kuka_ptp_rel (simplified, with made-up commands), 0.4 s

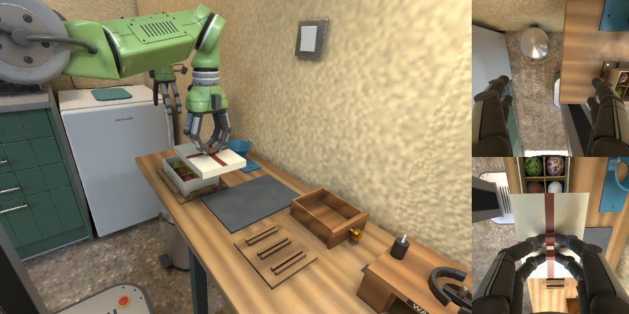R joints -16 -35 75 60 43 -124 59, 412 -103 148, 0 -1 -100, 100 0 0, 11, tips 18 -13 146, 18 13 146, -18 13 146, -18 -14 146. L joints 12 -30 77 53 137 124 -146, 445 277 157, 0 0 -100, 0 -100 0, 126, tips 18 74 147, 18 -74 147, -18 -74 147, -18 74 147. Torso joints 842. Base. Camera 161 -583 388, 51 73 -45, 83 -56 3

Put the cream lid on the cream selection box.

R: PTP_REL {A1 -12.10, A2 7.20, A3 -4.32, A4 -7.18, A5 -3.80, A6 6.59, A7 8.32}
R: GRIP(0.0)
